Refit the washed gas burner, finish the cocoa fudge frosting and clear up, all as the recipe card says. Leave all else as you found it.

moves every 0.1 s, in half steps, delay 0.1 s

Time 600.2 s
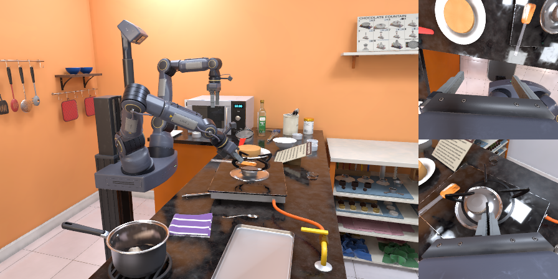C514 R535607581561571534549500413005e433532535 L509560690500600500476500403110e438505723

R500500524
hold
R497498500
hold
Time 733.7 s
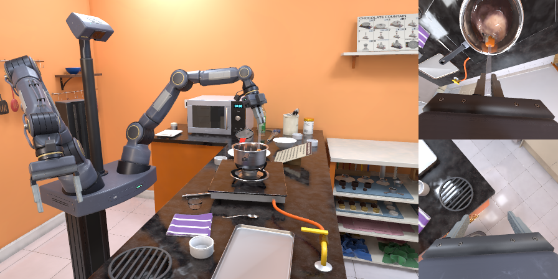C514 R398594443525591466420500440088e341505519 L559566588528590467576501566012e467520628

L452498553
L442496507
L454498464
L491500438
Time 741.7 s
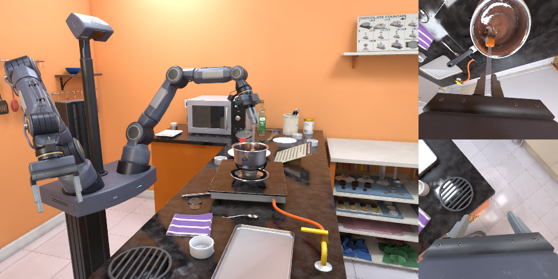C514 R398594443525591466420500440088e341505519 L553566584528590467576500565012e462516633

L537498560
L505496580
L476496580
L450496570
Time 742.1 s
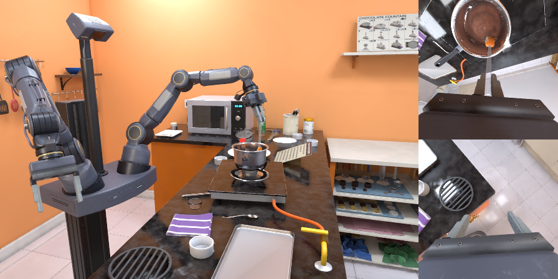C514 R398594443525591466420500440088e341505519 L559566596529590467576500566012e467520634

L433498553
L419500529
L418500501
L440498462
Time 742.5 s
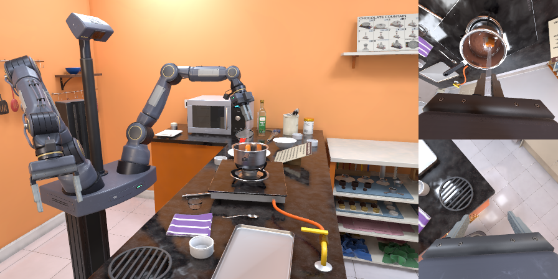C514 R398594443525591466420500440088e341505519 L545566605530590467576499566012e453512643

L473498432
L507498420
L532498423
L554498438
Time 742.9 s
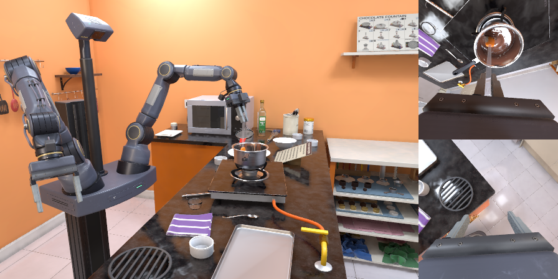C514 R398594443525591466420500440088e341505519 L541565591529590467576500565012e450510641

L567498458
L572498492
L561498525
L520498553
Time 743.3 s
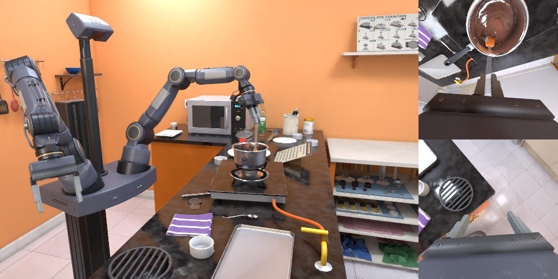C514 R398594443525591466420500440088e341505519 L555566585528590467576500565012e464518632

L476498562
L442494537e448466545
L435498498
L468500458
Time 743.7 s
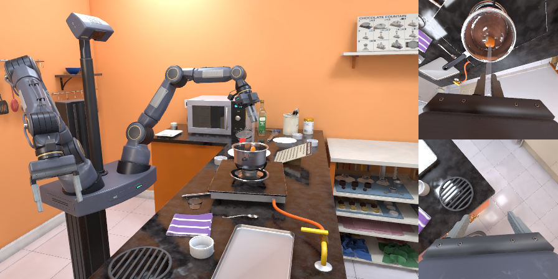C514 R398593443525591466420500440088e341505519 L550565594530589467575499566012e460515638

L508500437
L549500452
L567498485
L557498533
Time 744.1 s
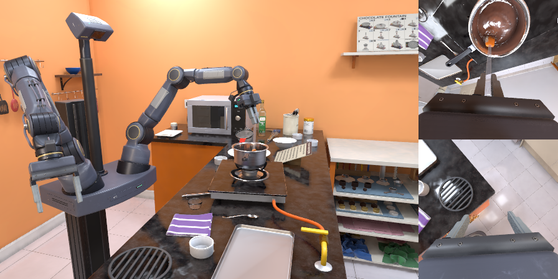C514 R398594443525591466420500440088e341505519 L554566584529590467576500565012e463517634

L530498568
L493496582
L467496581
L444496565
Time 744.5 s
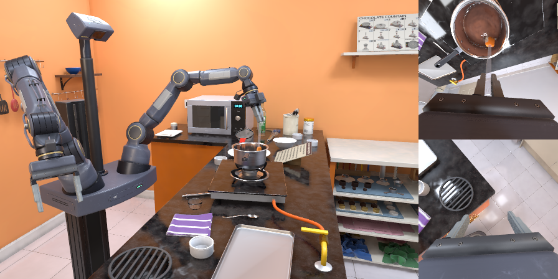C514 R398594443525591466420500440088e341505519 L558565597529590467576500566012e467520636

L429498549
L420498519
L423500495
L453500490
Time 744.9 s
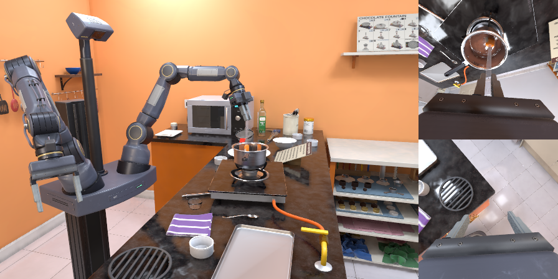C514 R398594443525591466420500440088e341505519 L544565605530589467575499566012e452512644

L480498495
hold
hold
hold
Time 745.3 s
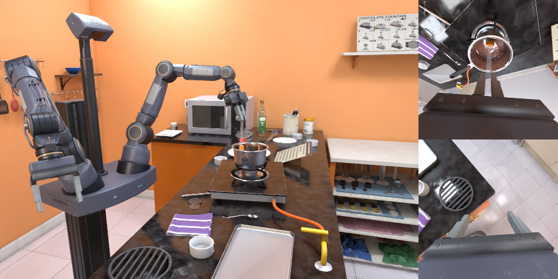C514 R398594443525591466420500440088e341505519 L540565603529590467576500565012e447510645

hold
hold
hold
L497498468
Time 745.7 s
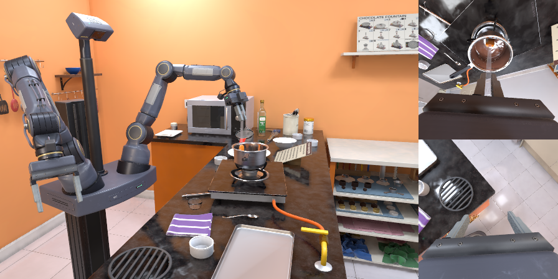C514 R398594443525591466420500440088e341505519 L539565604529590467576500565012e447510645

L500498432499500501500
L516498417
L537498426
L558498445
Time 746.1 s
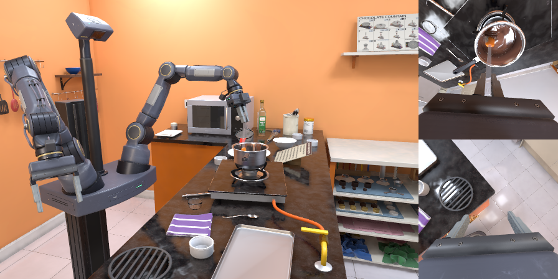C514 R398594443525591466420500440088e341505519 L542565590528590467576500565012e452511641

L571498467
L574500499e567548471
L565500529e553544489
L534498561e522520515
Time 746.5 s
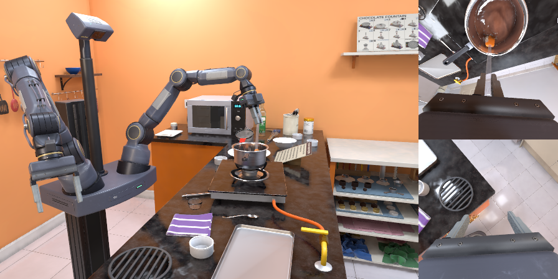C514 R398594443525591466420500440088e341505519 L557566585528590467576501565012e466519633

L502496578
L467496575
L445498555
L440498513
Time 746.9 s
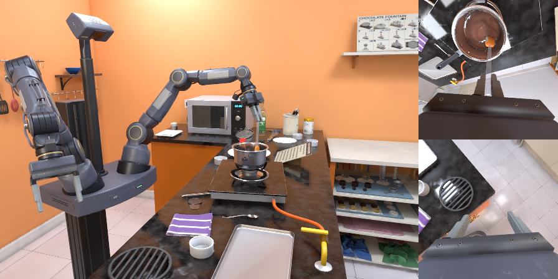C514 R398594443525591466420500440088e341505519 L556566600529590466576500566012e465519639

L453498468
L496498445501500501500
L536498452
L549500496
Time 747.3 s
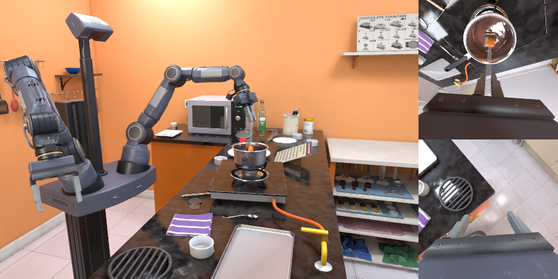C514 R398594443525591466420500440088e341505519 L551565594528590467575500566012e459515640

L537500542
L496496567
L454496563
L424496545
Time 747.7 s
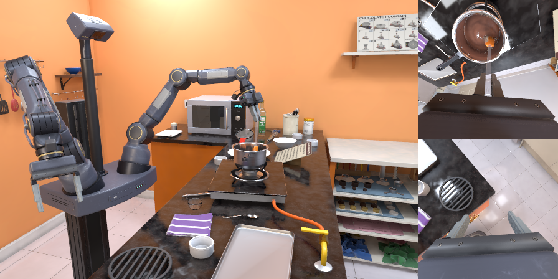C514 R398594443525591466420499440088e341505519 L555566601528590466575501566012e464518639

L417498520
L432498479
L456498444
L489500423
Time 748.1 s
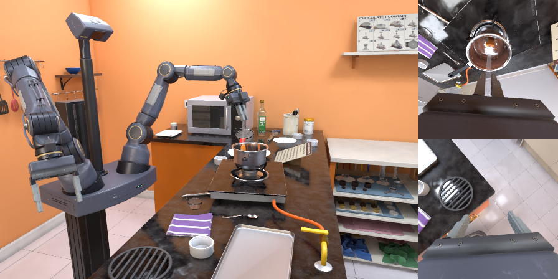C514 R398594443525591466420500440088e341505519 L540565602529590467575500566012e449511645

L517498421e541516475
L543498431
L561498447
L575498471
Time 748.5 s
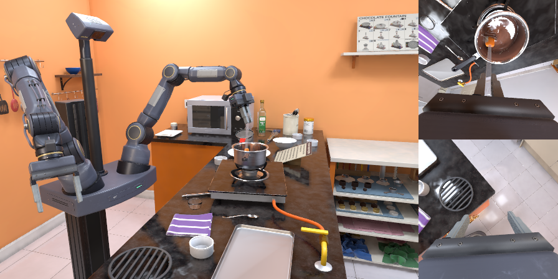C514 R398594443525591466420500440088e341505519 L546565586528590467575500566012e456513640

L578498498
L556498537
L526498570
L491496584
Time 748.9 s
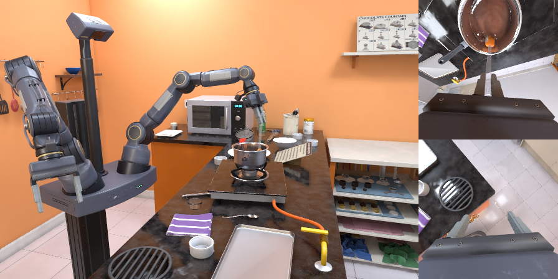C514 R398594443525591466420500440088e341505519 L560566589528590467575501566012e469522633

L466498580
L444498565
L427498547
L420498517
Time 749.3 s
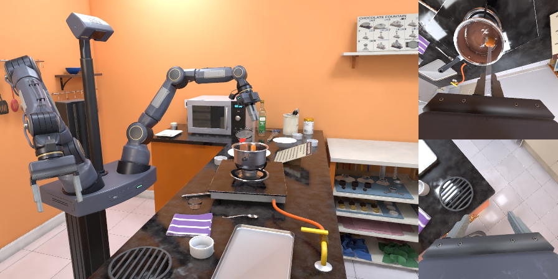C514 R398594443525591466420500440088e341505519 L552565604529590466575500566012e461517642

L426498487
L457498453
L495498434
L538500446
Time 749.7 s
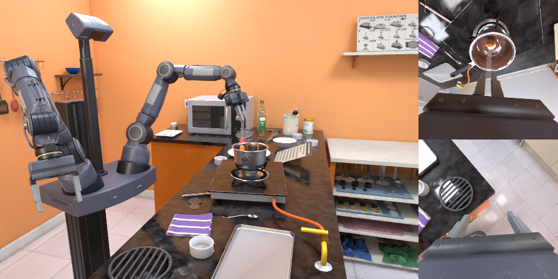C514 R397594443525591466420500440088e341505519 L540565599529590467575500566012e449511646

L561500477
L548498525e538524500
L516498560
L471496565
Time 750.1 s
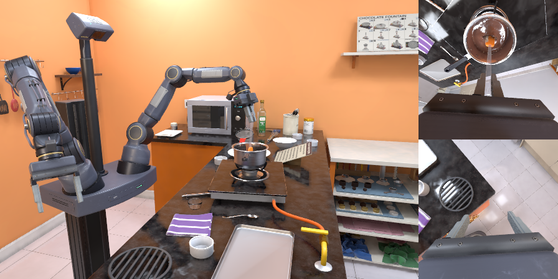C514 R398594443525591466420500440088e341505519 L550566597528590467575501566012e459515641

L440496540
L440496492
L461500448
L493500424
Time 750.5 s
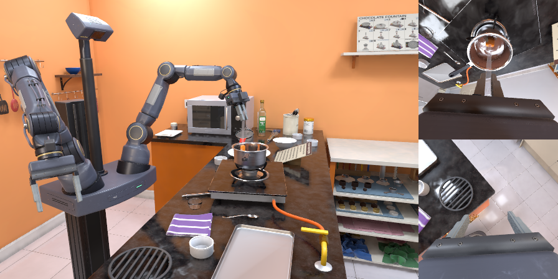C514 R397594443525591466420500440088e341505519 L540565601529590467575500566012e450511647

L523500421
L548500433
L564498450
L577498478
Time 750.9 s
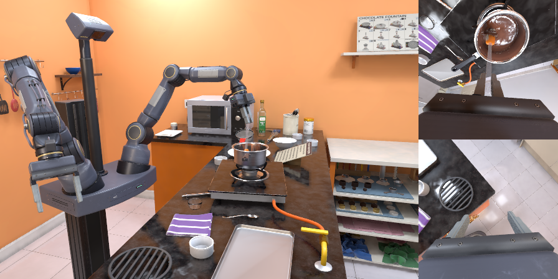C514 R398594443525591466420500440088e341505519 L546565586527591468575501566012e458514640

L575498506
L550498543
L521498573
L489500587
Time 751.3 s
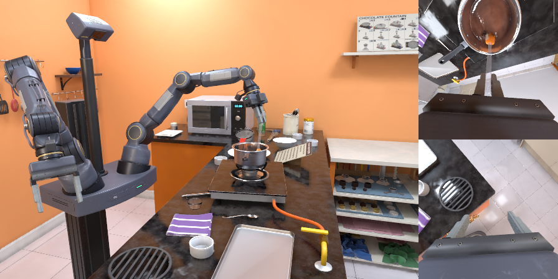C514 R398594443525591466420500440088e341505519 L560565589528590466575501566012e470522634

L463498580
L438498562e439464550
L426498540
L420498511
